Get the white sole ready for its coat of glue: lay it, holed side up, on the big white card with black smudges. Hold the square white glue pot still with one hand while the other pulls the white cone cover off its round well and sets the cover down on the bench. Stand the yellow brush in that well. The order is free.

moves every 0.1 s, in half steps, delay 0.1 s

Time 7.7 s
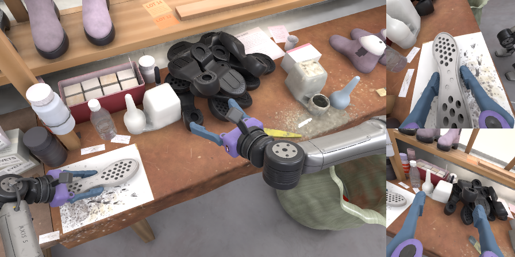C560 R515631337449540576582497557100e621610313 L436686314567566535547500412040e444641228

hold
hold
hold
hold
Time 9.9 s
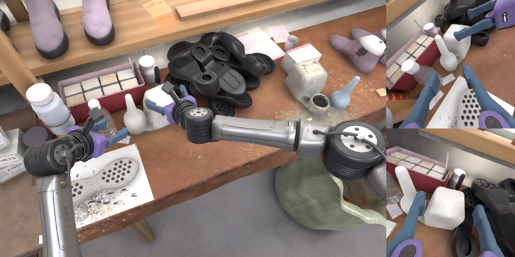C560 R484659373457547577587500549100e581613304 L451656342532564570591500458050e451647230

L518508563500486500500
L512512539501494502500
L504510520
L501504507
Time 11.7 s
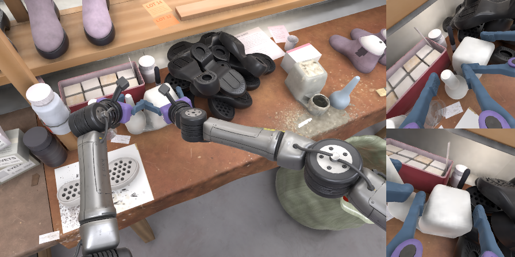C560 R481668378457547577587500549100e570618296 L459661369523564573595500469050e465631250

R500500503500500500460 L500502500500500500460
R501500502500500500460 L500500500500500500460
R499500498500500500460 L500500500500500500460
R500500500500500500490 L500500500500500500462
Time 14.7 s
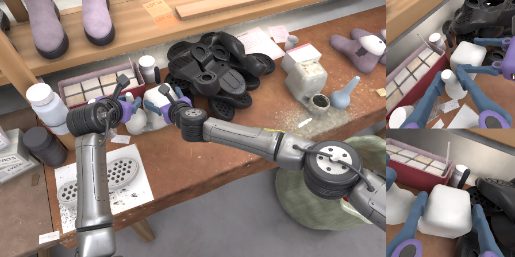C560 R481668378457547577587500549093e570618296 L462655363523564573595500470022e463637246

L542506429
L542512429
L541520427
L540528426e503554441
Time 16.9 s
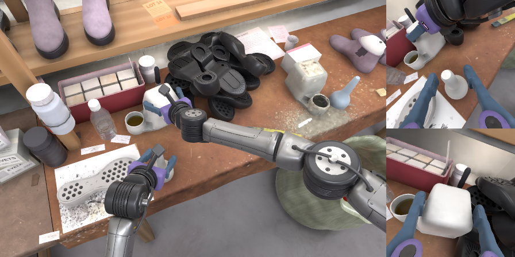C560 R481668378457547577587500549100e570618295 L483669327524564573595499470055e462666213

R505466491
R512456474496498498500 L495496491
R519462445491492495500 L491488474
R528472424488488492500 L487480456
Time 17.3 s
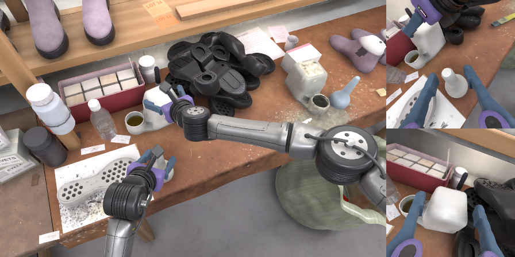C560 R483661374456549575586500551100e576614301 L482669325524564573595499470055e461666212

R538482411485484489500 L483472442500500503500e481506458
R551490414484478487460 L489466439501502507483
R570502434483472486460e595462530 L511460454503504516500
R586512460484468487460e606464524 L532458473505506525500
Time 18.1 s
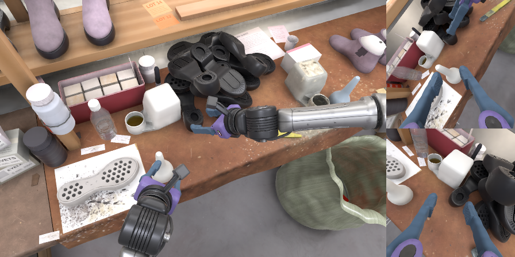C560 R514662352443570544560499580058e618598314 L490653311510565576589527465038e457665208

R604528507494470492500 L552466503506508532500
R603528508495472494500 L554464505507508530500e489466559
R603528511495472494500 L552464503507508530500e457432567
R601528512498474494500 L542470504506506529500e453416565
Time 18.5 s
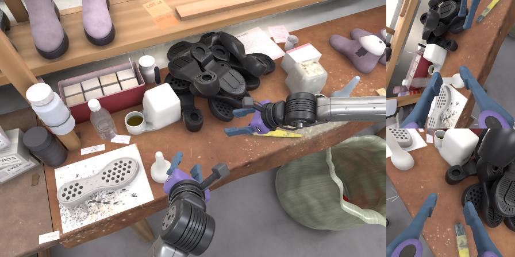C560 R537668354439574528541500591058e637595312 L502645312499562579578550462038e458659220

R601528512499476496500 L531478503504504520500e468430550
R600530511499476498500 L520486502502504512500e484456531
R600530511499476498500 L508494501499502506500e493480514
R590526511500478497500
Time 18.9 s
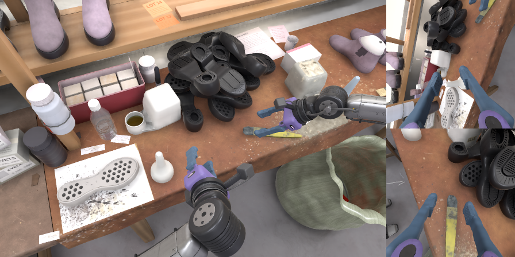C560 R560674357437576515524500597058e654602306 L508641312492559580568562461038e450645231

R566518507500482497500
R541512505
R518506503500496500500
R506504501
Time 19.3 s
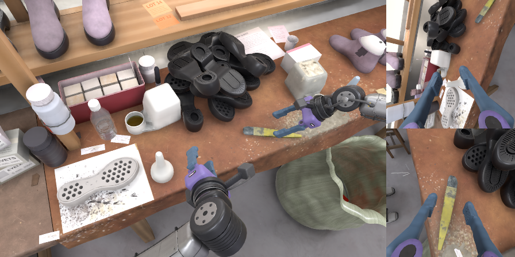C560 R573678358436576509514500599058e662607301 L508641312492559580568562461038e450644232

hold
hold
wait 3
L499498498
hold
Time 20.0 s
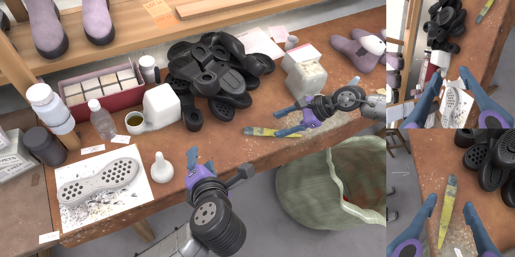C560 R573678358436576508513500599058e662607301 L508641312492559580569562461038e450644232

hold
hold
R494516502
R485532504
R480542507
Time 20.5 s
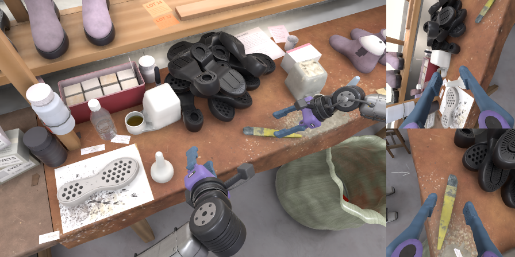C560 R573679358436576508513500599058e661608301 L508641312492559580569562461038e450644232

R480544507
R484536503
R488526502
R494514499
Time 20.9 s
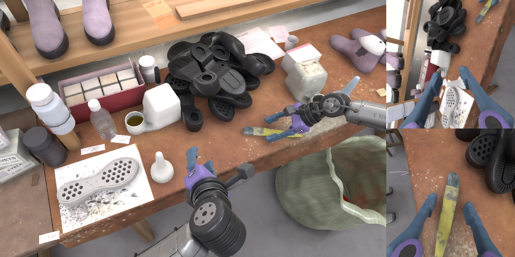C560 R569687359436576508513500599058e656613304 L508641312492559580569562461038e450644232

hold
hold
R500502500499498498460
R500502500499498498490
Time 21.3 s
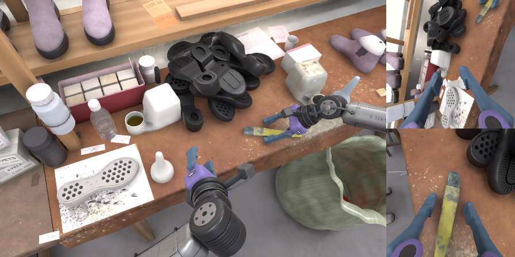C560 R568690359436576508513500599058e655614304 L508641312492559580569562461038e450644232

R500502500500500500460
R499502498500500500463
hold
hold
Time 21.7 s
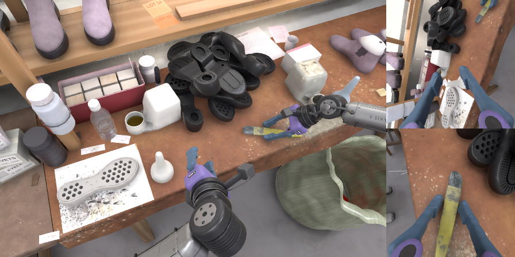C560 R568690359436577508512500599031e655614304 L508641312492559580569562461038e450644232

hold
hold
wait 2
R499476498
R493450498
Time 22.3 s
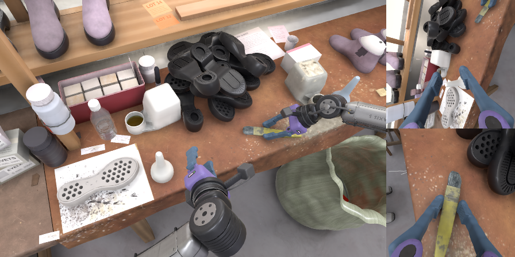C560 R568690359437577508512500599030e655614304 L508641312492559580569562461038e450644232

R478430492496500498500 L500500500
R458424483491498495500e482452515 L501500502501502502497
R437430474488496495500 L513498510502502509500e500480518
R423442467485496492500 L527496519503504516500e500454541
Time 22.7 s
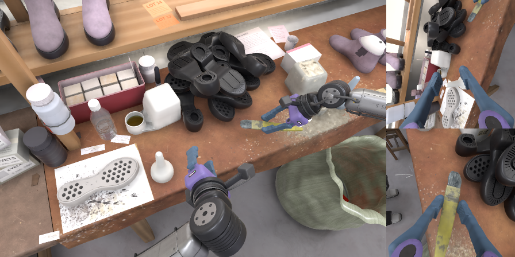C560 R561674357438578504512504599030e654606306 L508641313492559581567563461038e450644232

R418450467484498490500 L538492531504506520500e508434556
R415448469484498493500 L545490535505506525500e519426560
R415448469484496493500 L547490534506506526500e527428558
R413448471484496493500 L548490536506506526500e536434553
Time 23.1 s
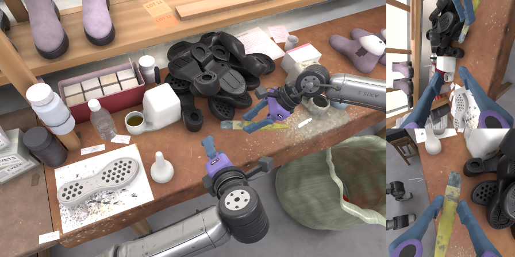C560 R542662349443582492510516598030e641599311 L517639319485554583554575461035e452631243

R411448475484498493500 L546492537505506527500e544440549
R413448476485498492500 L548490536505506527500e550446544
R416448477485496492500 L548490536506508526500e552452537
R418448480486496493500 L547490534505508525500e554448533
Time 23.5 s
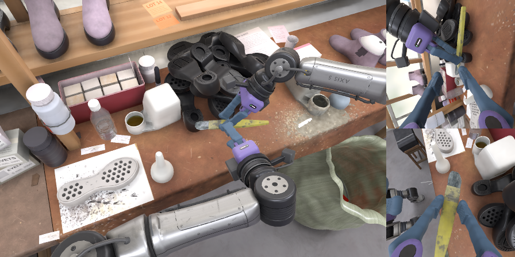C560 R525652344449584482510526596030e622593314 L526637327479548585538585462035e462617254

R436462486488498495500 L537494526504506520500e542448525
R458476490492500496500 L525496518503504513500e530452517
R478488495 L513496510501502507500e522466511
R492494499 L505498503e512478505
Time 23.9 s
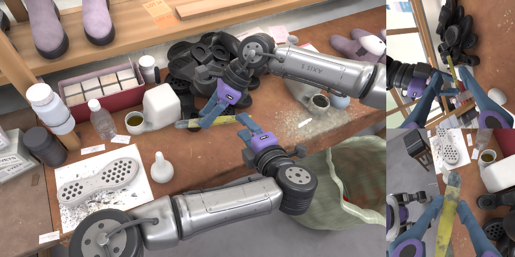C560 R511644341453584474509534593030e605591313 L534636333475541588522591464035e472606260

R498500501500500500500 L501500502500500500500
hold
hold
hold
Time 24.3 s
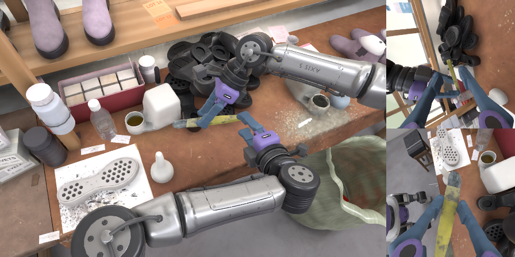C560 R510643340453584473509535593030e604590313 L535636334475541588521591464035e473603261

L496508511501502502500e501486502
L492516525e505474503
L491516533e508472504
L493514532e510474502
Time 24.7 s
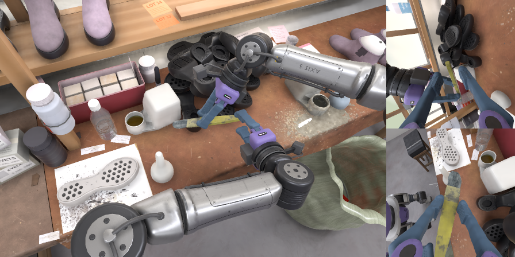C560 R510643341453584473509535593030e604591313 L534638337475540588520591464035e474600261

L492512528e510474502
L492512525e513476503
R500500500 L497506515e510486502
Le503496500
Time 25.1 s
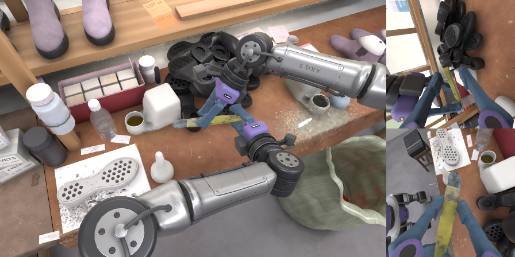C560 R510643340453584473509535593030e604591313 L532641343475540588520591464035e476595262

L499500498
L499502498500500500465
hold
hold
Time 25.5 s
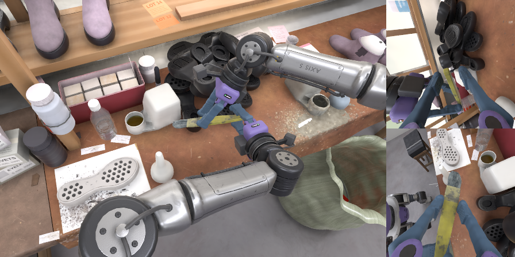C560 R510643340453584473509535593030e604591313 L532641343476540588520591464033e477594262

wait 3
L500500500
hold
hold
R500500500500500500528
hold
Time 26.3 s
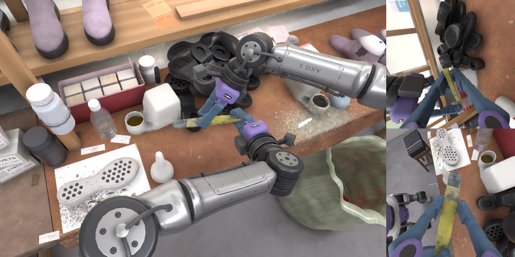C560 R510643340453584473509535593030e604591313 L532641343476540588520591464007e477594262

hold
hold
hold
hold
R508488504
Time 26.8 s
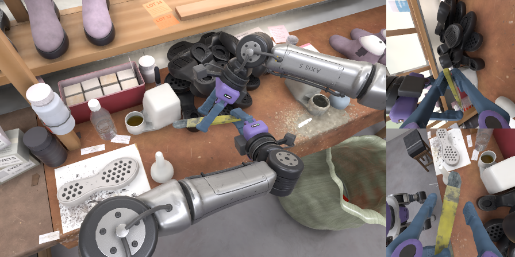C560 R510643340453584473509535593058e604591313 L532641343476540588520591464007e477594262

R519466510
R533446517
R542434522501502502500
R554434528508508504500 L489498506500498497500e496490498
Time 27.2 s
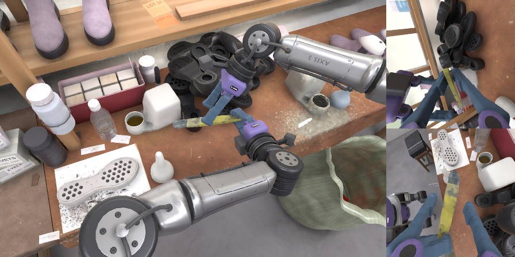C560 R514636343453584474509535593058e607588313 L532641343476540588520591464007e477594262

R567446533515514506500 L472496513504492492500e492482496
R576458535520520509500 L451492520507486484500e478484492
R576466535523524512500 L433488529511482475500
R576470535524526514500 L423488536512480474500
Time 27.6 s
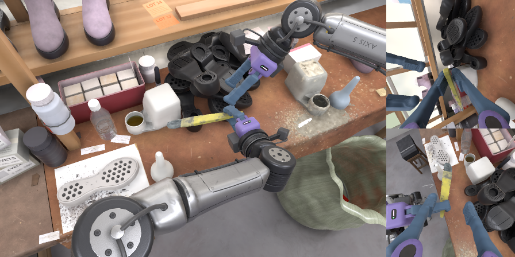C560 R528624350447584488518525595058e624580312 L526640346473539588528591468007e474592261

R575472534526526512500e598482471 L424490537512480474500e468502490
R577472533525524511500e590484467 L425490539511480473500e480490491
R577470533525524511500e583492465 L428492542513480471500e481502493
R567474530522522511500e570500468 L428496544513478471500
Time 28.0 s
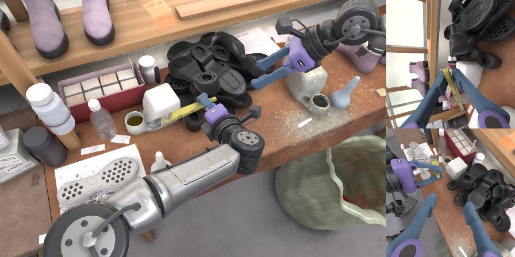C560 R545617358439578515535509593058e647577306 L509637354467537587551585483007e467592259

R548482523515516508500e549502475 L429498546512478474500
R527490514508510504500e528500484 L432500549512480474500e502514499
R512496505e509498495 L433502551511480473500e513506503
R503500500500500500500e502498499 L438502554511480473500e519512507
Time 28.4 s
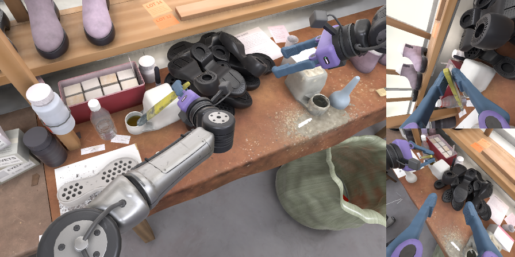C560 R556613362437571532546501589058e658577301 L495637363461537585567574498007e466596258

L442506556512480474500e527520511
L450508547511482478500e533512512
L464502532507488484500e527502511
R500498500 L480500519505494491500
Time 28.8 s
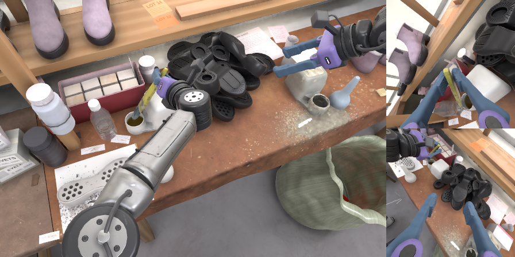C560 R557613363437571533546500589058e658577300 L480638376456538581580557518007e472599260

L492500509502498496500
hold
hold
hold
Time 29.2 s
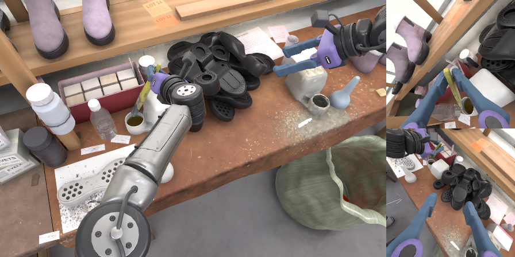C560 R557613363437571533546500589058e658577300 L477638379455538581583552521007e474599261

hold
L499518498
L497534500500500503500
L497542500e511520504
L496542498500500503500e513508503
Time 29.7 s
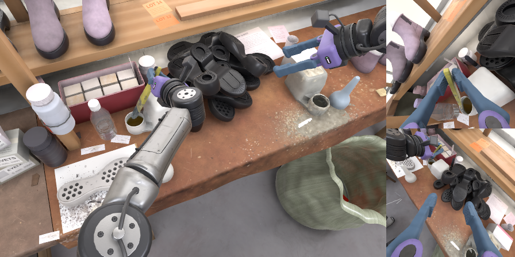C560 R557613363437571533546500589058e658577300 L477642379455538581582553521007e474602261

L495540497
L496536498498500501500
L496530498
L496524498500500503500
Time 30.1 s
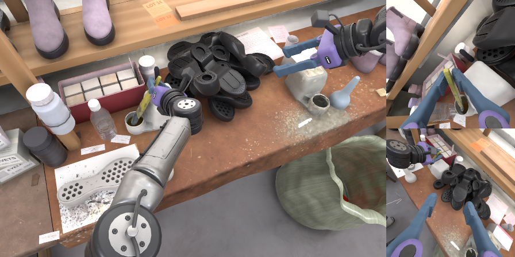C560 R557613363437571533546500589058e658577300 L476651378454538581581554521007e477605262

R500500500 L496520498498500504500
L496518498
L495518497498500501500
L497518497500500503500
